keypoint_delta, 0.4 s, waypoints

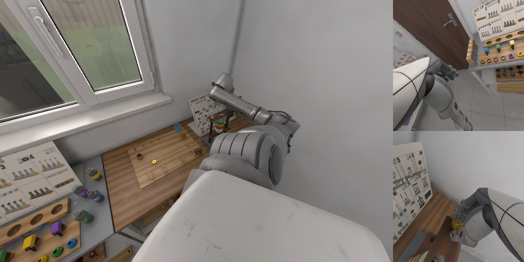R 224 494 732, 0 100 0, 84 0 55, 23, tips 15 30 134, 27 68 136, 8 70 136, -11 47 60. L -572 401 -388, 0 100 0, 91 0 -41, 104, tips 9 10 133, 25 -112 135, 6 -113 135, -11 -113 131. Base. Head -66 44. Camera 774, 0 70 72, 100 0 0

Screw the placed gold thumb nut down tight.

R501500500515499475481500521t499496499i499505499m500503499r500500500 L500500499501500501501500501
